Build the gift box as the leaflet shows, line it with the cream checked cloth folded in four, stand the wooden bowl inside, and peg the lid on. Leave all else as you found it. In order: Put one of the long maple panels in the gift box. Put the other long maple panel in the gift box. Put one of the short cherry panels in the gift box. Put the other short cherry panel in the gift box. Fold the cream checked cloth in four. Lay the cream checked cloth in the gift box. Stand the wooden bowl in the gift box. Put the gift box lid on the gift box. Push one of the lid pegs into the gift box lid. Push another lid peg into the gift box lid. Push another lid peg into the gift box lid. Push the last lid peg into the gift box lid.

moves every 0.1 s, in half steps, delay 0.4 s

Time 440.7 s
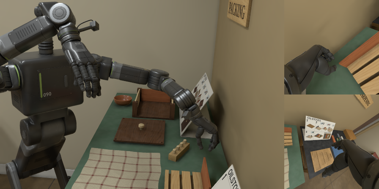C518 R460568477500600500565500424096t515488623i521606624m504606625r487607622l472604602e375556482 L571652544500600500402500522021t515471624i521436625m504435625r488435622l472433609e522603624

L488518434
L493532468
L496530494
hold
hold
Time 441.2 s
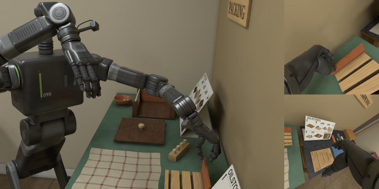C518 R460568477500600500565500424096t515488623i521606624m504606625r487607622l472604602e375556482 L568652524499600501402499522021t515471624i521436625m504435625r488435622l472433609e519604605

hold
hold
L482492502500502500500
L462488505e506494518
L438482507
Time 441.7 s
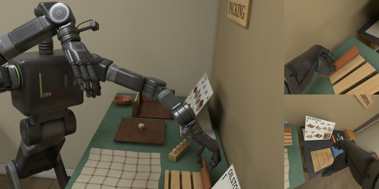C518 R460568477500600500565500424096t515488623i521606624m504606625r487607622l472604602e375556482 L567657519500600500402500522021t515471624i521436625m504435625r488435622l472433609e517606600

L422478508
L414480508
L418486508500500500500
L446508505
L474526503
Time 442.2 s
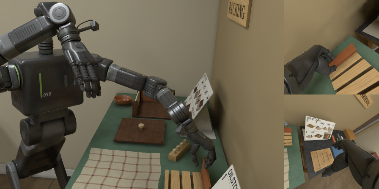C518 R460568477500600500565500424096t515488623i521606624m504606625r487607622l472604602e375556482 L559655520500600500403500523021t515471624i521436625m504435625r488435622l472433609e518606605

L492526500
hold
hold
hold
hold
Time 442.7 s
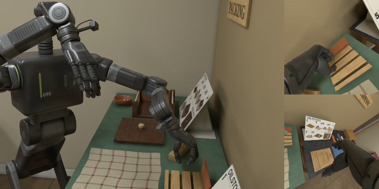C518 R460568477500600500565500424096t515488623i521606624m504606625r487607622l472604602e375556482 L546655522501600500403501523021t515471624i521436625m504435625r488435622l472433609e518608607

hold
L482492508
L464488515
L441482525e507494522
L427478530e507494524
L421478534e504498520
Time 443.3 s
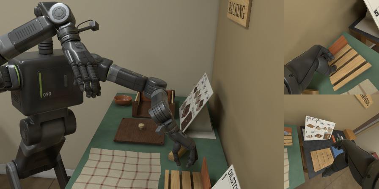C518 R460568477500600500565500424096t515488623i521606624m504606625r487607622l472604602e375556482 L545657522500600500403500523021t515471624i521436625m504435625r488435622l472433609e518608607

L423486532e502502516
L446508521
L474528509
L492526502
hold
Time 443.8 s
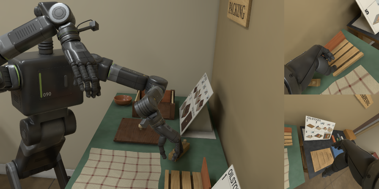C518 R460568477500600500565500424096t515488623i521606624m504606625r487607622l472604602e375556482 L530653529501600500403501523021t515471624i521436625m504435625r488435622l472433609e520608612

hold
hold
L486498510500504500500
L474500521500506500500
L465502527500508500500
L465502529500506500500
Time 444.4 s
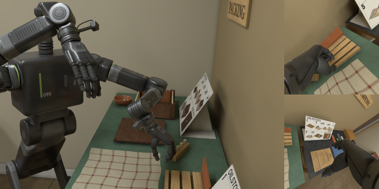C518 R460568477500600500565500424096t515488623i521606624m504606625r487607622l472604602e375556482 L525657530500600500403500523021t515471624i521436625m504435625r488435622l472433609e519610614

L467508527500506500500
L472516521500506500500
L484526512
L494530504
L498522500
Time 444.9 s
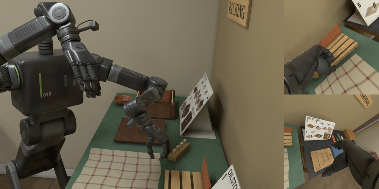C518 R460568477500600500565500424096t515488623i521606624m504606625r487607622l472604602e375556482 L519657535500600500404500527021t515471624i521436625m504435625r488435622l472433609e520611618

hold
hold
Lt500498500i500503500m500503500r500504500l500503500
Lt500496500i500505500m500505500r500506500l500505500
L498498502i500506500m500505500r500506500l500505500
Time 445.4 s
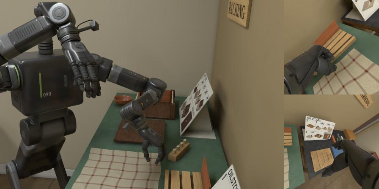C518 R460568477500600500565500424096t515488623i521606624m504606625r487607622l472604602e375556482 L516664538500600500405500530021t515471624i521436625m504435625r488435622l472433609e519614620

Lt500496500i500506500m500505500r500506499l500505500
Lt500497500i500506500m500505500r500506499l500505500
Lt500497500i500506500m500505500r500506500l500505500
Lt500497501i499506500m500505500l500505500
Lt500496501m500505500r500504500l500505500
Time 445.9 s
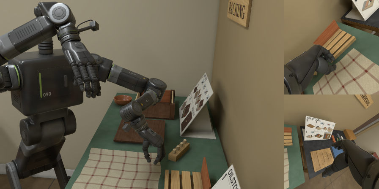C518 R460568477500600500565500424096t515488623i521606624m504606625r487607622l472604602e375556482 L516664538500600500405500530012t515468624i521441626m504440625r488441622l472438609e519614620

Lt500495500
Lt500493500
Lt500494498i500503499m500502499
Lt501490497i500506498m500503499
Lt501492497i500505498m500502499
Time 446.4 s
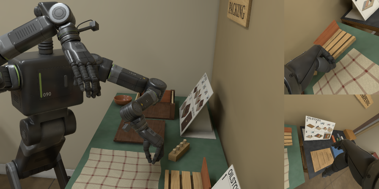C518 R460568477500600500565500424096t515488623i521606624m504606625r487607622l472604602e375556482 L516664538500600500405500530000t515463625i521449626m504448626r488448622l472446609e519614620

Lt500497499i500503499m500501500
hold
Lt500497499
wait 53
L522492491500498500500t500498499i500501499m500499500r500498500l500499500
L548486483t500503500i500496500m500493501r499493500l499494500e506482494
L575478472500496500500t500509500i500490501m500490501r500490500l500491500
L591474468500496500500t500511500i500492499m500489500l500489500
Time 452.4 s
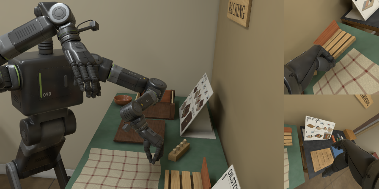C518 R460568477500600500565500424096t515488623i521606624m504606625r487607622l472604602e375556482 L516664538500600500405500530000t515459625i521449626m504451625r488449621l472447609e519614620

L605470462498496500500i500490500m500491500r500492500
L607470464498496500500i500494500l501495500
L607470464500494500500m500497500
L607470462500494498500e497476450
L605472462l500499500e495472440
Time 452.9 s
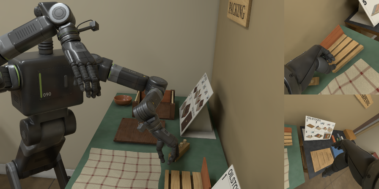C518 R460568477500600500565500424096t515488623i521606624m504606625r487607622l472604602e375556482 L532660532500600500404499527013t515468624i521441625m504440626r488440621l472437609e520610618

L597478464498496498500
L569500474498496498500
L538524487
L512526496
hold
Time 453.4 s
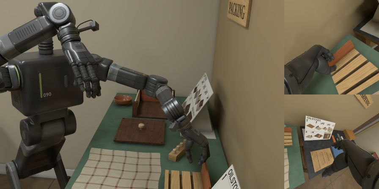C518 R460568477500600500565500424096t515488623i521606624m504606625r487607622l472604602e375556482 L559653521499600500403499524020t515471624i521436626m504435626r487435621l473433609e519605607

hold
hold
hold
L498512502
L498524502
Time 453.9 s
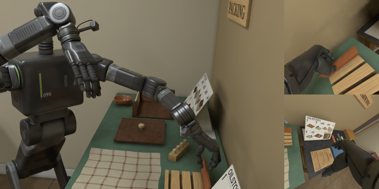C518 R460568477500600500565500424096t515488623i521606624m504606625r487607622l472604602e375556482 L567657519500600500402500522020t515471624i521436626m504435626r487435621l473433609e517605600

L498532504
L498528504
L498518504
hold
hold
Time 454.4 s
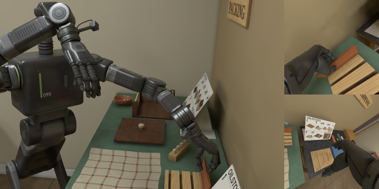C518 R460568477500600500565500424096t515488623i521606624m504606625r487607622l472604602e375556482 L567660519500600500402500522020t515471624i521436626m504435626r487435621l473433609e516607600

L498498500502502500500t500497500i500505500m500503500r500502500l500503500
Lt500495500i500507500m500505500r500505500l500505500
L498496500500500500500t500495500i500507499m500506500l500505500
Lt500495500i500507499m500506500r500505500l500505500
Lt500496500i500506500m500506500r500505500l500505500
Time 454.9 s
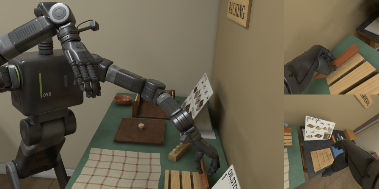C518 R460568477500600500565500424096t515488623i521606624m504606625r487607622l472604602e375556482 L567664519500600500402500522020t515471624i521436626m504435626r487435621l473433609e516609600

Lt500501500i499500500m500506500r500505500l500505500
Lm500506499r500505500l500505500
Lt500494498i499505498m500501499r500508500l500507500
Lt501486496i500509498m500500499r500506500
Lt502480494i500511497m500502498
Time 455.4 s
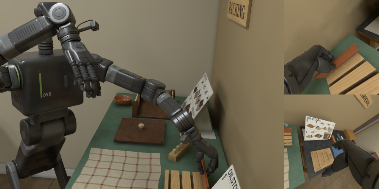C518 R460568477500600500565500424096t515488623i521606624m504606625r487607622l472604602e375556482 L567664519500600500403500522006t515466625i521444626m504445626r487444622l472442609e516608600

Lm500503498r501503499
Li499511495m500504498r501504498l500501500
hold
hold
L496476502i499511496m501503499
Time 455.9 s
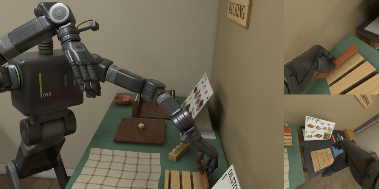C518 R460568477500600500565500424096t515488623i521606624m504606625r487607622l472604602e375556482 L567664519500600500403500522003t516464624i521445626m504446625r487449622l472449609e516608600

L496450502
L498420500
L496402500
L494392504e510450504
L486394512e512450512
L467428537
L445466561t500482493i498513495m500502499
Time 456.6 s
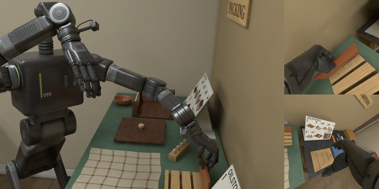C518 R460568477500600500565500424096t515488623i521606624m504606625r487607622l472604602e375556482 L567656519500600500403500522003t516464625i522445626m505447625r487450622l472450609e517605601

L444492567
L455498553
L473500529
hold
hold
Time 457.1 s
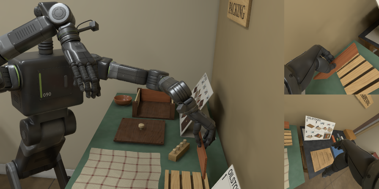C518 R460568477500600500565500424096t515488623i521606624m504606625r487607622l472604602e375556482 L561636525500600500403500523003t516464625i521445626m505447625r487450622l472450609e521598609

hold
hold
Lt499483494 B500500502
B499500509
B498499520
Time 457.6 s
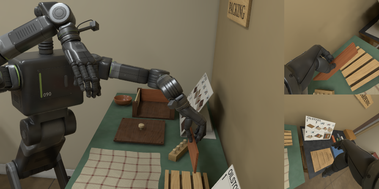C518 R460568477500600500565500424096t515488623i521606624m504606625r487607622l472604602e375556482 L556636533500600500403500522003t516463624i520445626m505447625r487451622l472450609e522599617

B497499531
B496498541
B496498549
B495498558
B494498566
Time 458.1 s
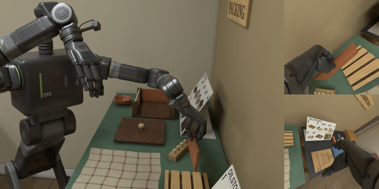C518 R463568479500600500567500426096t515488623i521606624m504606625r487607622l472604602e378556482 L557636537500600500402500520003t515464624i520445626m505447625r487450622l472450609e521599621

B494497571
B494497575
B493497578
B492497581
B493496580
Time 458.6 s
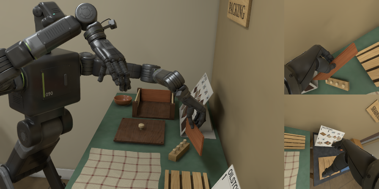C518 R482568495500600500580500440096t515488623i521606624m504606625r487607622l472604602e398556481 L562636570500600500400500500003t515464624i520445626m505447625r487450622l472450609e511599645

Li500514495m500501500 B493496580
B493497576
B494498572
B494498567
B495497561
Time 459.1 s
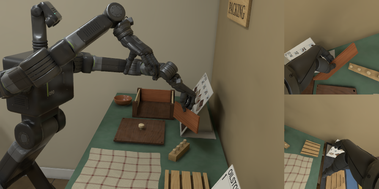C518 R503568526500600500594500466096t515488623i521606624m504606625r487607622l472604602e427556488 L558636621500600500404500471003t515464624i520445626m505447625r487450622l472450609e487599678

B495497554
B496498544
B497499535
B498499525
B499500515
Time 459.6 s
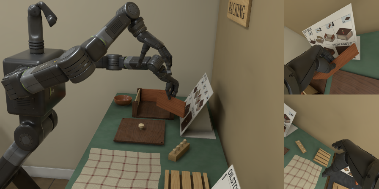C518 R514568558500600499600500492096t515488623i521606624m504606625r487607622l472604602e450556501 L542637664500600500415500447003t515464625i521445626m505446625r487450622l472450609e459599700

hold
hold
hold
hold
hold
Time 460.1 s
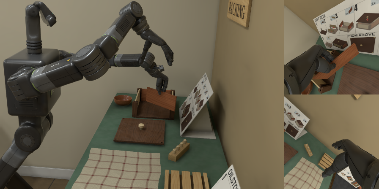C518 R516568572500600499600500504096t515488623i521606624m504606625r487607622l472604602e459556509 L531636681500600500422500437003t515464625i521445626m505446625r487450622l472450609e444599707

hold
hold
L492494516500488500500
L485494532502474498500
L479492546502464498500t499483494i499514494
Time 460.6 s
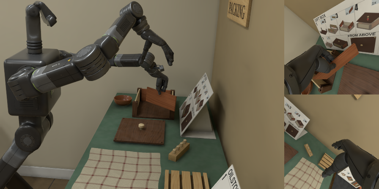C518 R516568572500600500600500503096t515488623i521606624m504606625r487607622l472604602e459556509 L531636681500600500422500437003t515464625i521445626m505446625r487450622l472450609e445599707

L477492551502460498500
L477490555500458498500
L477492555502458498500
L477492553502458498500
L479494548502460498500
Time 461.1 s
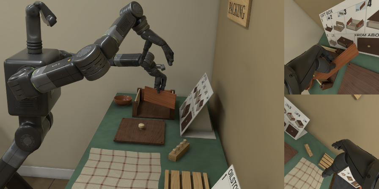C518 R516568572500600500600500503096t515488623i521606624m504606625r487607622l472604602e459556509 L529636687501600501432501427003t515464625i521446626m505446625r487450622l472450609e444599708

L485506536502470498500
L491518522502482498500
L494516508500492500500
hold
hold
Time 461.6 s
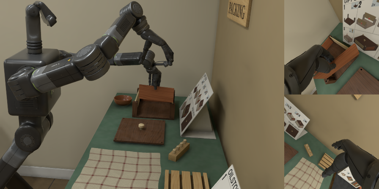C518 R516568572500600500600500503096t515488623i521606624m504606625r487607622l472604602e459556509 L525635701502600502462502407003t515464625i521446626m505447625r487450622l472450609e442599710

hold
L498496496t500483494m499500500
hold
L498496496
L498496496
hold
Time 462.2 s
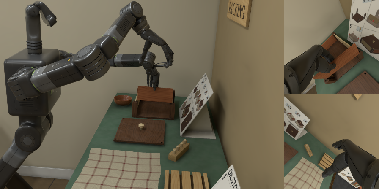C518 R516568572500600500600500503096t515488623i521606624m504606625r487607622l472604602e459556509 L524638704503600502470503405003t515464625i521446626m504447625r487450622l472450609e442600710

hold
L494502504500492500500
L490508510500486500500e500498500
L490508510500488500500
L494500504500494500500
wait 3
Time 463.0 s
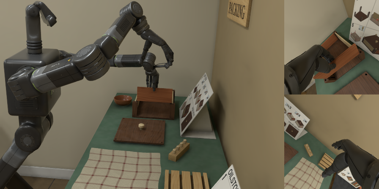C518 R516568572500600500600500503096t515488623i521606624m504606625r487607622l472604602e459556509 L523639705502600502476503403003t515464625i521446626m504446626r487450622l472450609e442600710

L498498500
L496502502498498500500
hold
L498500500
L498504498
L498512496
L498516496
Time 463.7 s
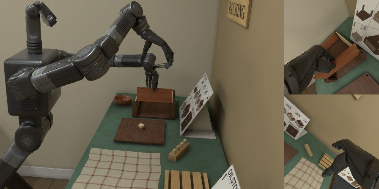C518 R516568572500600500600500503096t515488623i521606624m504606625r487607622l472604602e459556509 L522640706502600501478502402003t515464625i521446626m504446626r487450622l472450609e442600710

L498514498
L498508498
hold
hold
hold
